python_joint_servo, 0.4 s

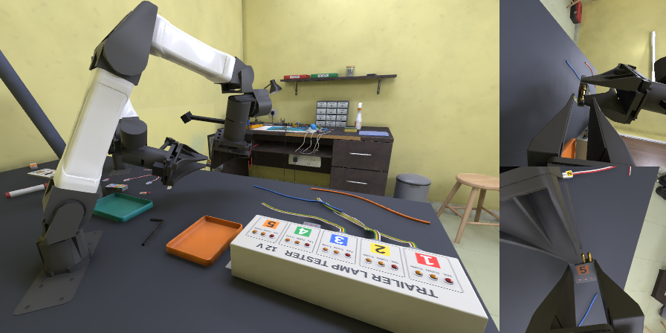R joints 22 27 82 69 70 42, 366 -80 93, -9 33 -94, 33 90 28, 32. L joints 75 27 118 -21 147 -79, 336 -73 96, 93 -21 -31, 21 -37 91, 25. Camera 254 -734 279, 31 91 -30, 95 -33 -2
right.servo_j([0.392, 0.468, 1.433, 1.199, 1.221, 0.726])
right.gripper.move(0.032)
left.servo_j([1.300, 0.465, 2.059, -0.361, 2.563, -1.373])
left.gripper.move(0.025)

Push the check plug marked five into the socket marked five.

right.gripper.move(0.022)
left.servo_j([1.260, 0.504, 2.034, -0.399, 2.530, -1.408])
